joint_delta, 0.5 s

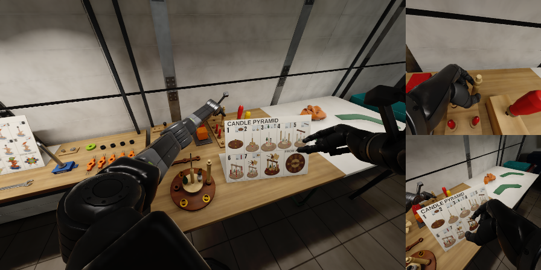R joints 73 22 -50 114 52 -85 89, 462 48 334, 0 64 -77, 100 -1 0, 21, tips 15 21 124, 15 72 126, 6 44 75, -10 40 66, -21 39 59. L joints 65 36 -42 32 31 -37 83, 733 527 121, 63 -24 -74, -36 -93 -1, 12, tips 16 -29 124, 15 -68 125, 6 -43 74, -10 -40 66, -21 -39 59. Torso joints 340. Base. Head 44 39. Camera 61 62 603, 55 54 -64, 70 -72 -1

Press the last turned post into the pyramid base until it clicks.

R500500500500500500500501t500500500i500500500m500500500r500500500l500500500 L502505501512499488502492t500495500i500506500m500499500r500501499l500500499 B500500500
